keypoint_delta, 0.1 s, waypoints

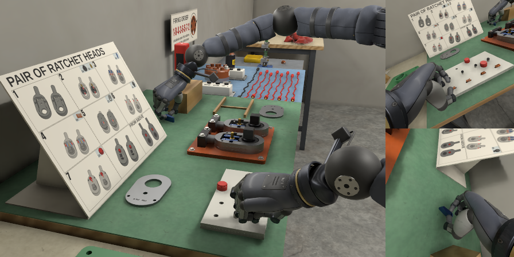R -87 417 1150, -19 97 18, -70 0 -72, 2, tips 18 34 106, 18 57 108, 7 44 70, -10 40 62, -21 40 56. L 112 394 578, -8 92 38, 91 22 -34, 4, tips 18 -33 106, 18 -61 108, 6 -43 74, -10 -40 66, -22 -39 60. Base. Camera 422, 0 37 93, 100 0 0

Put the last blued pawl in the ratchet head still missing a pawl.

R520470490497500497503500503t500503499i501495498m500500497r500500497l500501497 L501500501495499501503501499t500499500i500500500m500500500r500500500l500500500 B500500500
